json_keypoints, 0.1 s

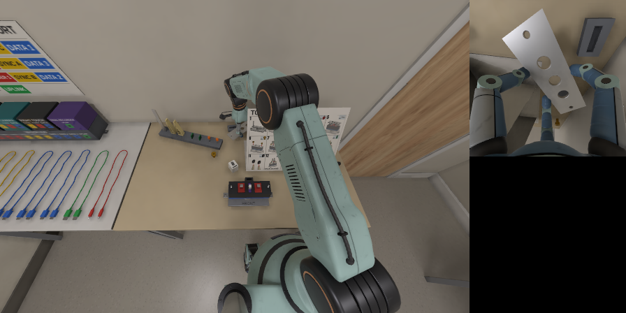R 600 160 74, -3 -18 -98, 92 -38 4, 66, tips 0 -39 146, 41 23 147, -33 17 146. Base. Head 0 58. Camera 38 210 705, 53 0 -85, 0 -100 0
{"arm": {"points": [603.2, 181.6, 192.3, 559.8, 176.1, 72.5, 639.4, 143.0, 76.3], "thumb": [0.0, -39.2, 146.1], "index": [41.0, 22.9, 146.6], "middle": [-33.4, 16.6, 145.7]}, "base": [0.0, 0.0, 0.000], "head": [-0.002, 1.012]}

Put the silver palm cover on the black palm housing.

{"arm": {"points": [572.6, 220.6, 204.8, 526.4, 202.1, 89.9, 597.3, 196.3, 84.6], "thumb": [0.0, -33.2, 144.4], "index": [26.3, 13.7, 143.6], "middle": [-25.4, 16.5, 144.0]}}
